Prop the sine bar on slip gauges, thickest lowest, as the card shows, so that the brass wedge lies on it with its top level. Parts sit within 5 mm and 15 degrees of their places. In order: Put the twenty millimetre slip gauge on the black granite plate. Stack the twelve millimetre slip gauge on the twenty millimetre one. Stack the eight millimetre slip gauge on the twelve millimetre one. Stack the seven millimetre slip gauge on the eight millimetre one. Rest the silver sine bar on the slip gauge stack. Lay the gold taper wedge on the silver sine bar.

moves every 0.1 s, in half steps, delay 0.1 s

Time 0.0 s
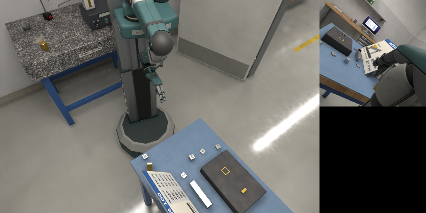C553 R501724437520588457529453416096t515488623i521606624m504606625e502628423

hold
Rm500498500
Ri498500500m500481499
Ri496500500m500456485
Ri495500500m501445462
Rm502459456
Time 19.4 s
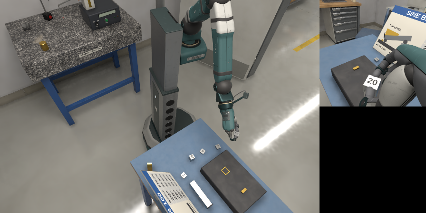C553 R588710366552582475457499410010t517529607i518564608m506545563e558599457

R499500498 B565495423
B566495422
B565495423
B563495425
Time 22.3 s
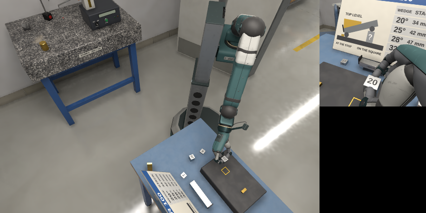C553 R578735344534579450420496440010t517529607i518564608m506545563e594623437

R523564479496496500500
R512548488
R505532496
R500514500t500505498i502490495
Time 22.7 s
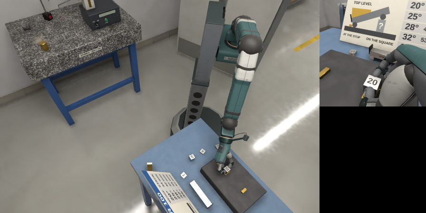C553 R583749338536578448422495438010t517529607i518564608m506545563e596637431

hold
hold
hold
R501502502t500503499i501495498
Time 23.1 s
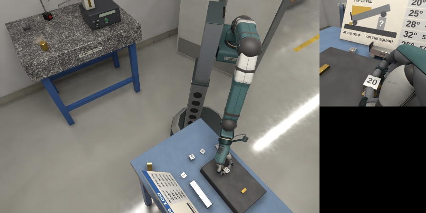C553 R583751338536578448422495438010t517529607i518563608m506545563e595639430

Rt499500500i500499500
Rt500498500i500502500
Rt499495501i499504500
Rt499491500i499510499m500499503
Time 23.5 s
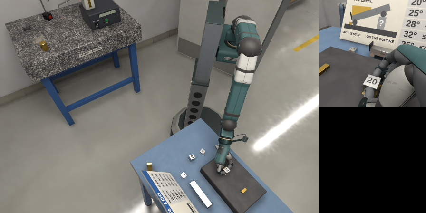C553 R583751338536578448422495438012t517528607i518565609m506545563e595639430

Rt499492501i499510499m500500506
Rt499496499i499505499m500500506
Rt500500499i500501500m500500506
R499486498i500499500m500500505
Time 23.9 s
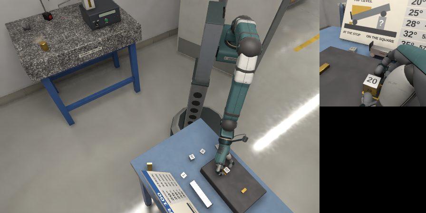C553 R583751339536578448422495438025t516520607i516574608m506544569e595639430

R499462498m500500504
R494462520499502498500
R485486553498508496500
R477510576498510495500m500500501
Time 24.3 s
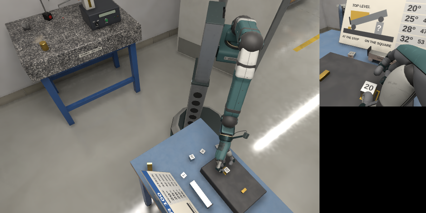C553 R582745342536577447421495439023t517520606i516574608m506544573e595634432

R477524590498512495500
R479528595496512495500
R482526600496512495500
R486520601498512495500
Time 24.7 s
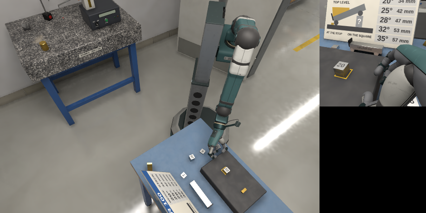C553 R577750361533574442415496447023t517521606i516574608m506544574e591630435

R489514602498514495500
R493508595498512495500
R496502588498512495500
R498500569498508496500
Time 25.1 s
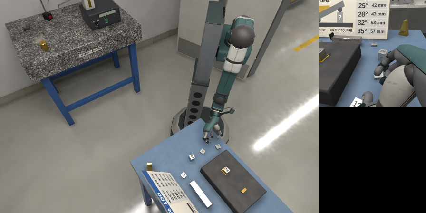C553 R575752383530572437410499455023t517521606i516574608m506544574e586629437

R500500548499506498500
R502498528499504498500
hold
R501500502
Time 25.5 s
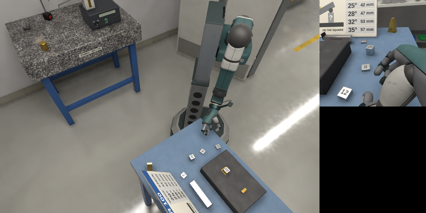C553 R575752392529570435409500459023t517521606i516574608m506544574e584629438

hold
hold
R507510481500496500500
R516522462500494500500
R524532447500490500500
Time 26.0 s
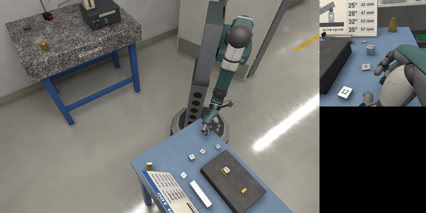C553 R575753390529571435409500458023t517521606i516574608m506544574e584630437

R531538442500490500500
R527536453500490500500
R519532465500494500500
R512528479500496500500
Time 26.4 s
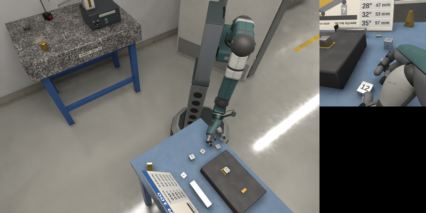C553 R581760379534571438412500452023t517521606i516574608m506544574e589638433

R507524490
R502514499
R500504500
hold
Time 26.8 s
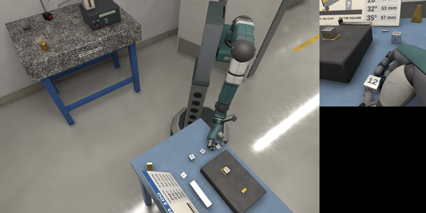C553 R583765376535571438413500450023t517521606i516574608m506544574e590643431

hold
hold
hold
R498498501
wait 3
Rt501505500i501495500
hold
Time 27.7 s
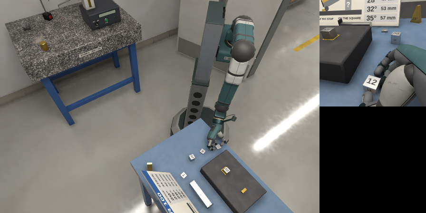C553 R583765376535571438413500451023t517521606i516574608m506544574e590642431

Ri500495500
Rt500502500i500495500
Ri501495500
Rt500502500i501495500
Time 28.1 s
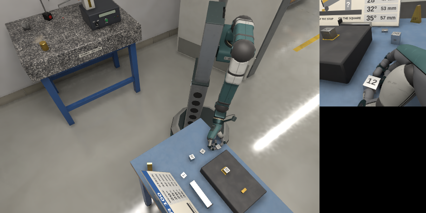C553 R583765376535571438413500451015t517526606i517568608m506544574e590642431

Rt500503500i500495500
Rt500504500i499500500
Rt500501499i500498499
Rt500503498i501495497m500500497
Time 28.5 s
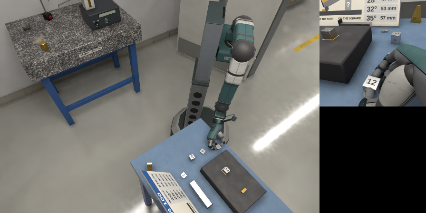C553 R583765376535571438413500451011t517528607i517564608m506544574e590642431

Rt500505497i501492496
Rm500500497
R500488500t501506498i502492497m500500497
R500466500m500500497
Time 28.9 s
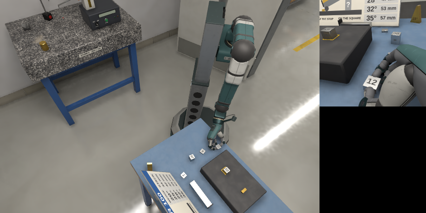C553 R583765376535571438413500451010t517529606i518564608m506544571e590642431

R501442493m500500497
R504424480500498500500
R508418465500496500500m500500497
R514422450497496499500
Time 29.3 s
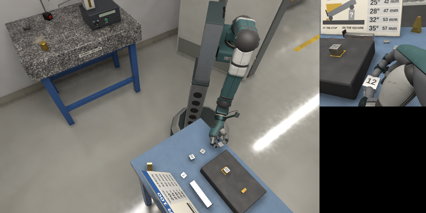C553 R583751373536570439414500450010t518529606i519564608m506544568e591632434

R522436437497494499500
R527450424497492499500m500500497
R529462423497492499500
R530472430497492499500
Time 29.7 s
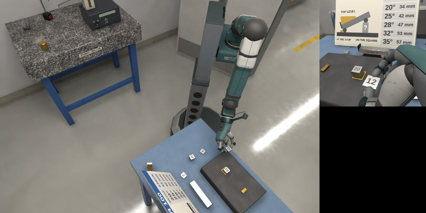C553 R588739359539569439416500446010t518529607i519564608m506544564e596622437

R525480445
R518486463499496498500
R510492478
R505496491
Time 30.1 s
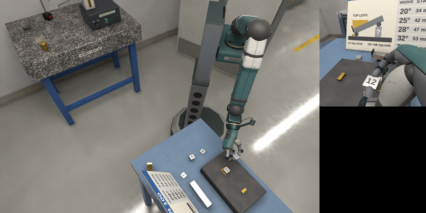C553 R593735348542568440418500443010t518529607i519564608m506544563e600622436

hold
hold
hold
B496500500
B485500500
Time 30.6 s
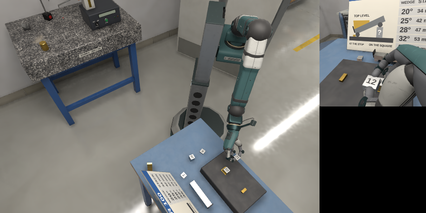C553 R593734348542568440418500442010t518529607i519564608m506544563e600622436

B475500497
B474501489
B484501486
hold
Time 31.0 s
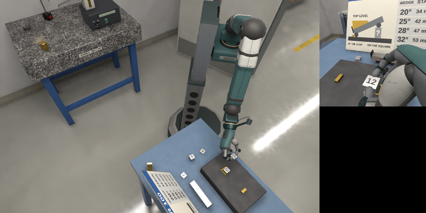C553 R587734350543568441419500441010t518529607i519564608m506544563e593622438

hold
hold
hold
hold
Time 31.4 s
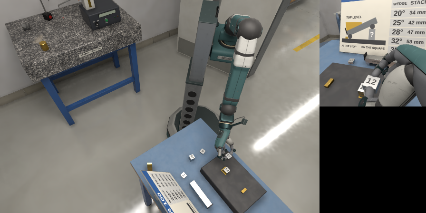C553 R583735350542568440418500443010t518529607i519564608m506544563e591622438

hold
hold
hold
hold
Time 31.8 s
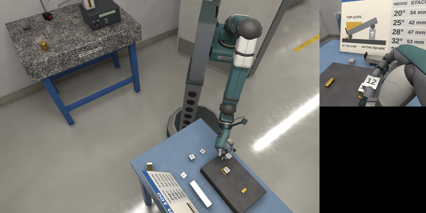C553 R583735350542568440418500442010t518529607i519564608m506544563e591622438

R500516480501498502500
R499534459502496504500
R499546450501494506500
R498548452501494506500
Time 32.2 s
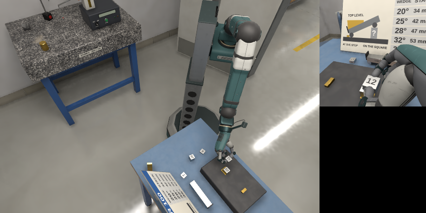C553 R584738345542569441419499441010t518529607i519564608m506544563e591627436

R497540473
R496530491
R497516499
hold
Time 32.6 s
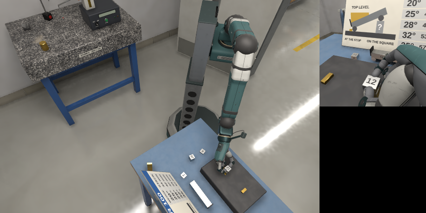C553 R583747339542570442421497439010t518529607i519564608m506544563e591637432

R499500503501500502500
hold
hold
R500500500500500500500t499504498i500493497m500501500
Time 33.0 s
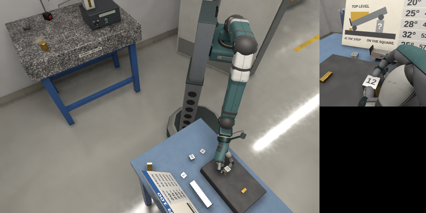C553 R583748339541571443421497439010t518529606i519564608m506544563e590637432

Rt500501499i500498499
Rt500499500i500501500m500499500
Rt500496501i501503500m500499500
Rt499494501i500505500
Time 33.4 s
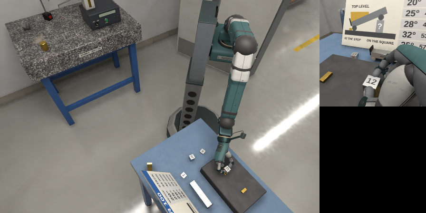C553 R583748339541571443421497439011t518529606i518564608m506545563e590637432

Rt499491500i499510499m500500505
Rt499494499i498507499m500499507
R500500500t499497499m500500508
R500496500t499500500m500500506
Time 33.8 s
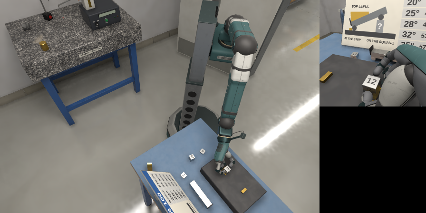C553 R583748339541571443421497439023t517520607i517573608m506543567e590637432

R500476500
R495458504m500500502
R473462523504502505500
R450480545510502508500m500500501
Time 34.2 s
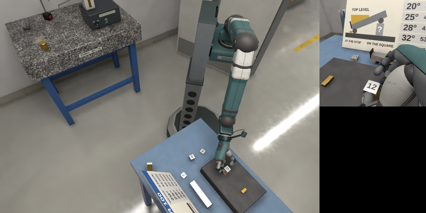C553 R583743339541571443421497439023t516520607i517574607m506543573e590633433

R438498557513504509500
R433512565516504510500
R434516572518502510500
R437514575518502510500
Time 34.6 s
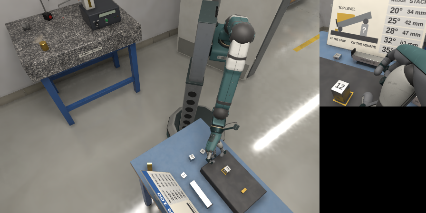C553 R570742351535578448419497441023t516520607i517574607m506543574e584626437

R441512577518502510500
R444512580517502508500
R451512575515502509500
R458510567514502507500
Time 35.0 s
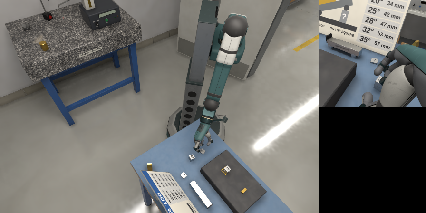C553 R557745368528586458418498442023t516520607i517574607m506543574e577621442

R470506551511502504500
R482504532508500503500
R490502516
R496500506
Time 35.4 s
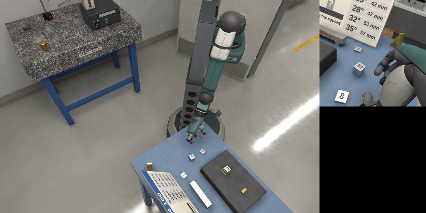C553 R550747380524590465418500443023t516520607i517574607m506543574e573619446

hold
hold
B499500501
B491500510
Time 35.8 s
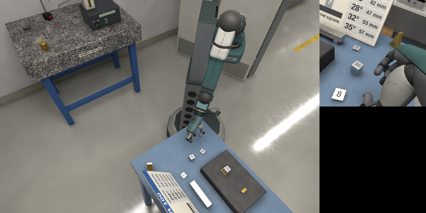C553 R550747380524591465418500443023t516520607i517574607m506543574e573619446

B476499526
R497500499 B461498548
B452497562
R500500500 B450496563
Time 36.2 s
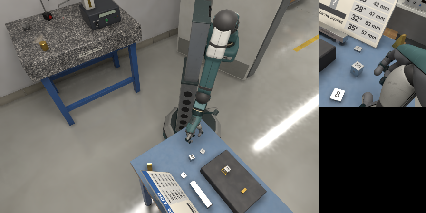C553 R549747380527591467423500437023t516520607i517574607m506543574e567619447

B454496558
B464497545
R500500500 B481498525
hold
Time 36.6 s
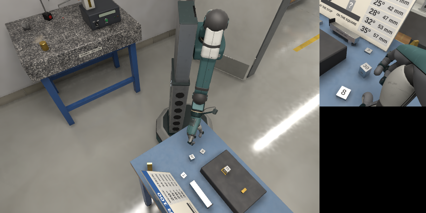C553 R551747378532591471433500426023t516520607i517574607m506543574e560618447

R504500500
hold
hold
hold
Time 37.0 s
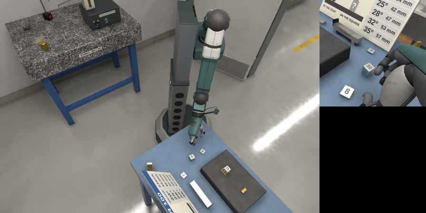C553 R552747378531591472433500426023t516520607i517574607m506543574e559619447

hold
hold
hold
R508516490500498500500 B500500500
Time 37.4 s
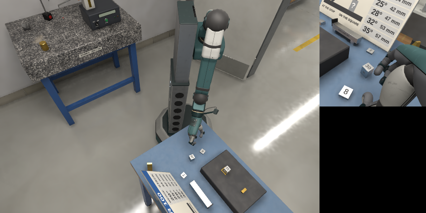C553 R552747378531591472433500426023t516520607i517574607m506543574e559619447

R521536478500496500500
R531552471500494500500
R532558470500492500500
R527554477500494500500
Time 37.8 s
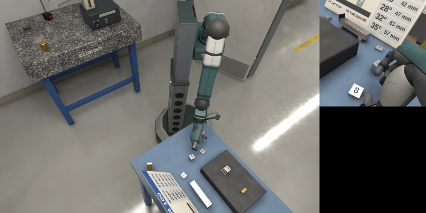C553 R557756374533591473436500423023t516520607i517574607m506543574e561625443

R519544485498496501500
R509534491498498501500
R505526498
R502514499500500500500
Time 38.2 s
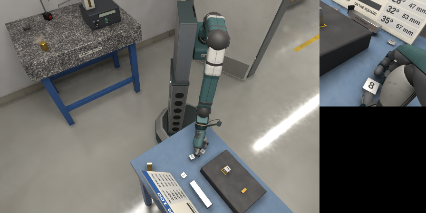C553 R560765370533591474438500421023t516520607i517574607m506543574e563635439

hold
hold
Rt501505500i501495500
hold
Ri500495500
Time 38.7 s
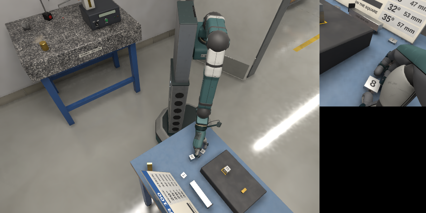C553 R560766370533591474438500421022t517521607i517573607m506543574e563637439

Rt500503500i500495500
Ri500495500
Rt500502500i501495500
Rt500503500i500495500
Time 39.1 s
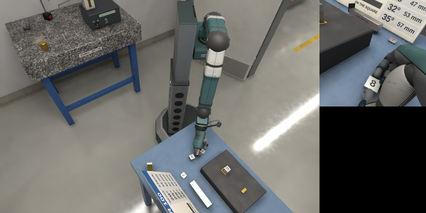C553 R560766370533591474438500421014t517526607i517566608m506543574e563637439

Rt500503500i500495500
Rt500500499i500499499
Rt500502498i501497498m500500498
Rt500506497i501495497m500500497
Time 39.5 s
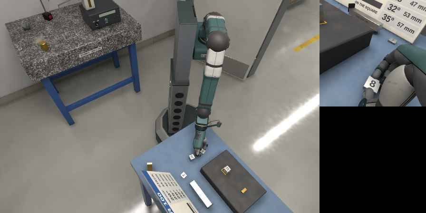C553 R560766370533591474438500421011t517527607i518563608m506543574e563637439

Rt500504498i500496498m500500497
R502486499t500501499i500498499m500500497
R502462499m500500497
R516442491500498500500m500500497
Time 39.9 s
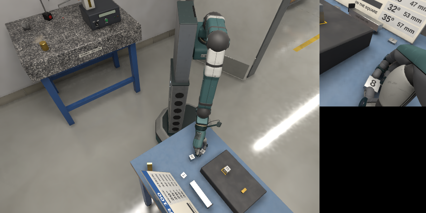C553 R560765370533591474438500421010t517528606i518564608m506543571e563636439

R537432479499494498500m500500497
R555430471498492496500t500502500i501496499m500500497
R564428467497492497500
R567428469496492495500
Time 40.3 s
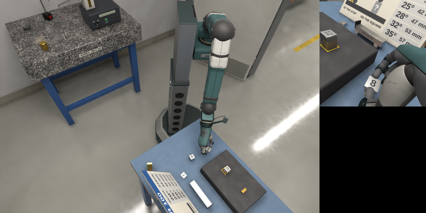C553 R567751366535590474441500419010t517528606i518563608m506543567e567626442

R569428473498492495500i500495498m500501499
R567432478498492496500
R561438484498492496500
R550450488498494496500t500503498i501495498m500501499
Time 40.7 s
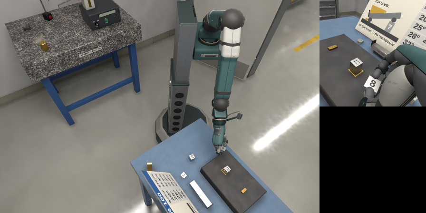C553 R581736361539588475446500416010t517528607i518563608m506544565e574616447

R536466492499496498500
R522480495m500500498
R510492498500498500500t500501499m500500499
Rm500500501
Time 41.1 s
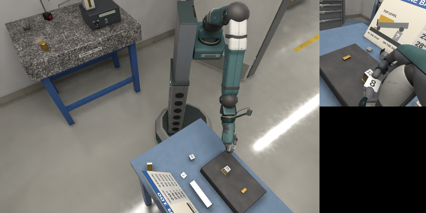C553 R589728359541588475449500414010t518529607i518563608m506545564e578612450

hold
Ri501496498
B503500497
B512500486
